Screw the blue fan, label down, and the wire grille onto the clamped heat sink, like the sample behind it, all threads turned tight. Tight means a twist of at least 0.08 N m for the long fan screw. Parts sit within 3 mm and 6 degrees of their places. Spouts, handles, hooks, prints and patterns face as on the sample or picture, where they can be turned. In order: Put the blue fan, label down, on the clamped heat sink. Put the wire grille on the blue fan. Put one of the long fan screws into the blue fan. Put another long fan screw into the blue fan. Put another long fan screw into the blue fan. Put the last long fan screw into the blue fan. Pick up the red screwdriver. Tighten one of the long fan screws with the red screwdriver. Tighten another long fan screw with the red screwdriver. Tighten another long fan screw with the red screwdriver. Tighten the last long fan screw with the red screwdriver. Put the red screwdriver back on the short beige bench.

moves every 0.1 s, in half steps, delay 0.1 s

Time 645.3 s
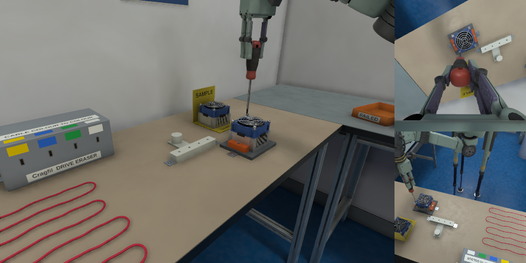C524 R541514425500600500407500463033e607493378

R497506500500594500500
R499504501500620500500
R499504501500628500500
R500504500501628501500
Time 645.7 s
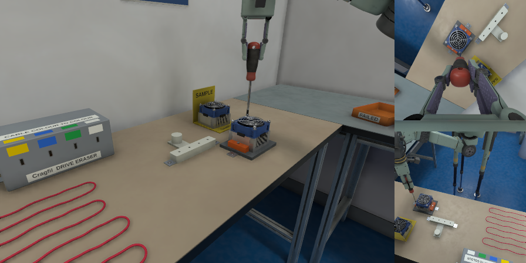C524 R541514425500600500407500538033e607490377

R500504500501626501500
R500504503500630503500e505476486
R500504503499630501500
R499504501500628500500
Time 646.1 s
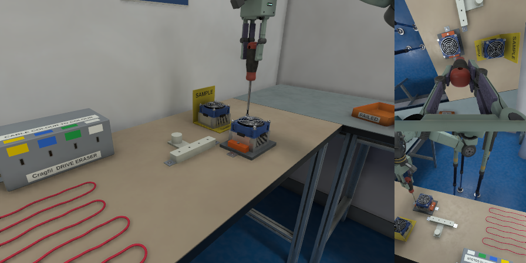C524 R542514425500600500460500592033e608487375

R499504501500628500500
R499504501500628500500e500496497
R499504501500628500500
R500504500500630500500e503502500
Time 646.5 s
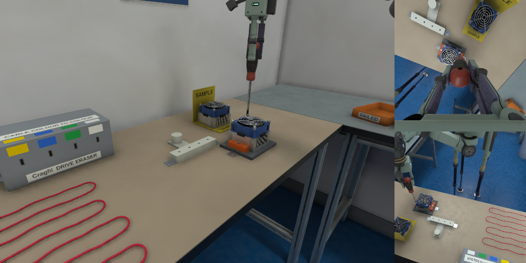C524 R541515425500600500547500588033e608483372

R500504500501626501500e506502500
R501504501501628501500e504504501
R500504503500626500500e501502501
R499504501500630500500
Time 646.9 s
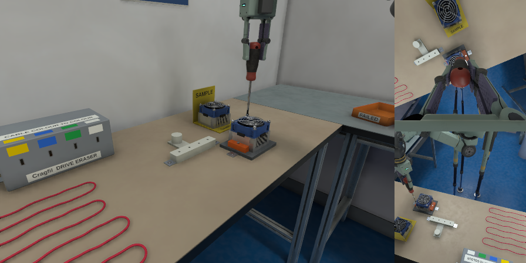C524 R542515425500600500598500519033e608483372

R500504500500626500500e501502501
R500504500500628500500
R500504500500628500500e503510506
R500504500500628500500
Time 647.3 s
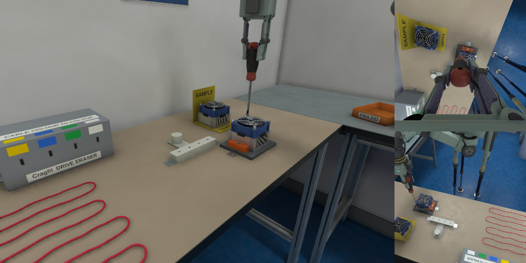C524 R542515425500600500576500435033e608483372

R500504500500620500500e503500500
R501504501500578500500
R499504501500532500500
hold
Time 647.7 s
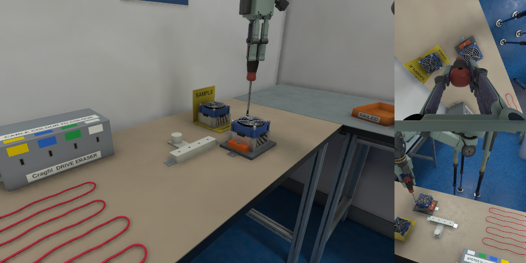C524 R542515425500600500519500402033e608482372

hold
R501496501
R501490501500494500500
R501490501500452500500
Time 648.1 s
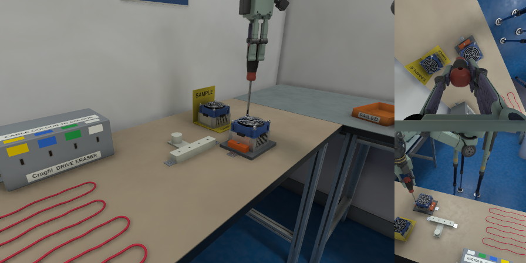C524 R542514425500600500519500402033e608482372

R500494500500404500500
R500500500500378500500
R499500501500374500500
R499500499500376500500
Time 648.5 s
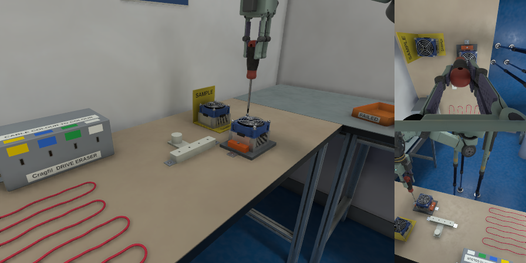C524 R542513425500600500575500434033e608485373

R500500500500376500500
R500500500500374500500
R500500500500372500500
R499498501500376500500
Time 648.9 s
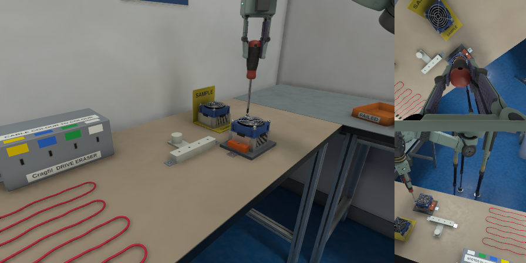C524 R542513425500600500599500517033e607489376

R500500500500374500500
R499500499500372500500
R499500499500374500500e497508503
R499500499500372500500
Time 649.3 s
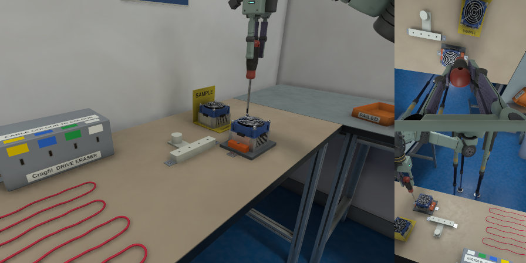C524 R541513425500600500540500592033e607493378

R500498500500372500500e501500499
R500500500500372500500
R500498500500374500500e503498497
R500500500500372500500e500494497
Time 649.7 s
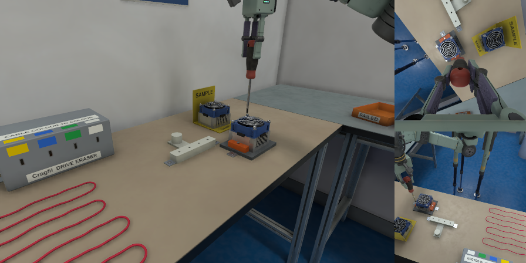C524 R541513425500600500452500588033e607493378

R500498500501374499500
R501500499500372500500e500500500
R500500497500376500500
R501498499500376500500e501498499
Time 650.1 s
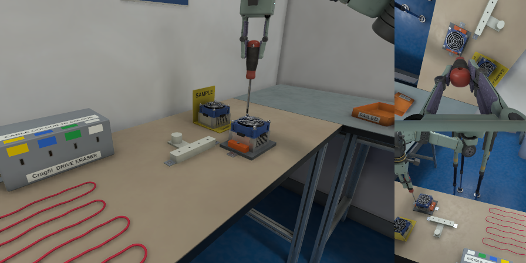C524 R541513425500600500404500529033e607493378

R500500500500380500500e501496499
R500506500500422500500
R500514500500476500500
R500512500500544500500
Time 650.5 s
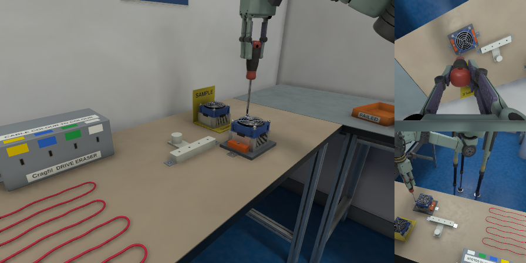C524 R541514425500600500407500464033e607493378

R499506501500596500500
R499504501500622500500
R499504501500626500500
R499504501499626501500
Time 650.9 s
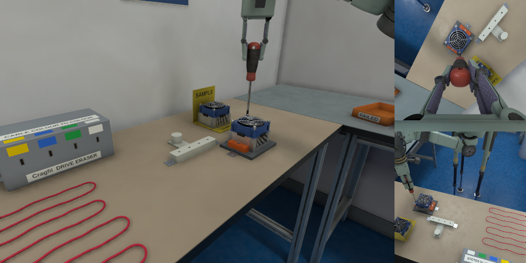C524 R541515425500600500404500527033e608491377

R500504503499626501500
R500504503500630500500
R500504500500628500500
R500504500501628501500e505474483
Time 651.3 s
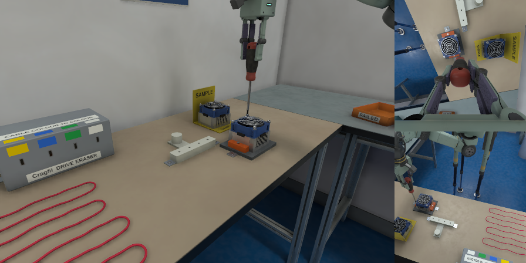C524 R541515425500600500460500592033e608487375

R500504500501628501500
R499504501500626500500e500492494
R499504501500628500500
R500504503500628500500e502506504
